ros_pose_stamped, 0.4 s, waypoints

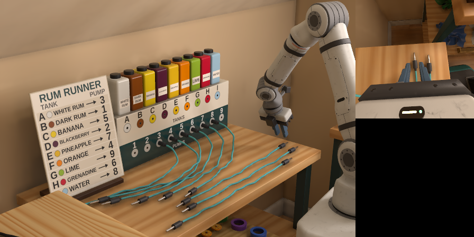R 452 -295 65, -5 -49 -87, -100 8 1, 23. Base. Camera -349 1429 799, 56 -76 -34, -80 -59 -1
pose: {position: {x: 0.4520, y: -0.2947, z: 0.0650}, orientation: {x: 0.656, y: -0.711, z: 0.169, w: 0.189}}
gripper: {position: 0.0232}
base: {forward: 0.0000, left: 0.0000, turn_left: 0.000}

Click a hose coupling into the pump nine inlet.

pose: {position: {x: 0.4521, y: -0.3006, z: 0.0188}, orientation: {x: 0.658, y: -0.707, z: 0.173, w: 0.193}}
base: {forward: 0.0001, left: 0.0000, turn_left: 0.000}
